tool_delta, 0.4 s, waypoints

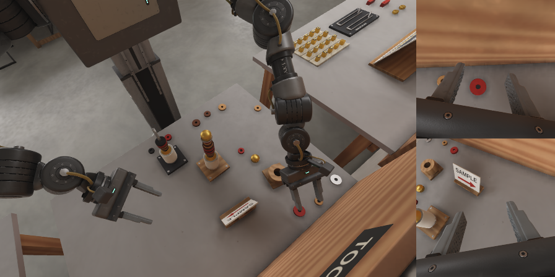R -202 506 112, 69 70 -16, -23 0 -97, 59. L 233 634 145, 25 71 -66, -93 0 -36, 59. Base. Camera 756, -9 85 52, 99 11 0

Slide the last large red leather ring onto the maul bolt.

R457500544500500500500 L451500553500500500500 B500500500
